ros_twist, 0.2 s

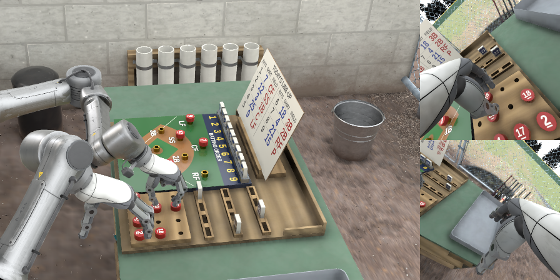R 494 -302 1190, 0 0 -100, 100 0 0, 104, tips 9 -10 133, 25 112 135, 7 113 135, -11 113 131. L 640 56 939, 0 0 -100, -100 -1 0, 36, tips 14 -25 134, 26 -76 136, 7 -77 136, -11 -44 71. Base. Camera 474 -1216 2039, 18 80 -57, 98 -18 5

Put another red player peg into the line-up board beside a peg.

right_twist: {linear: {x: 0.000, y: 0.000, z: 0.000}, angular: {x: 0.00, y: 0.00, z: 0.00}}
right_gripper: {position: 0.104}
right_thumb: {thumb_x: 0.000, thumb_y: 0.000, thumb_z: 0.000}
right_index: {index_x: 0.000, index_y: 0.000, index_z: 0.000}
right_middle: {middle_x: 0.000, middle_y: 0.000, middle_z: 0.000}
right_ring: {ring_x: 0.000, ring_y: 0.000, ring_z: 0.000}
left_twist: {linear: {x: -0.051, y: -0.170, z: -0.011}, angular: {x: 0.00, y: 0.00, z: 0.00}}
left_gripper: {position: 0.035}
left_thumb: {thumb_x: 0.000, thumb_y: 0.000, thumb_z: 0.000}
left_index: {index_x: 0.000, index_y: 0.000, index_z: 0.000}
left_middle: {middle_x: 0.000, middle_y: 0.000, middle_z: 0.000}
left_ring: {ring_x: 0.000, ring_y: 0.000, ring_z: 0.000}
cmd_vel: {linear: {x: 0.000, y: 0.000}, angular: {z: 0.00}}
